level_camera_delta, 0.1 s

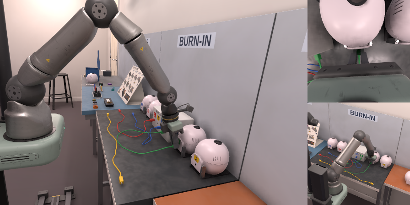R 118 381 733, 24 97 9, 34 0 -94, 11. Base. Camera 425, 2 27 96, 100 -7 0

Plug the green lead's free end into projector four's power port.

R499500500500500500515 B500500500
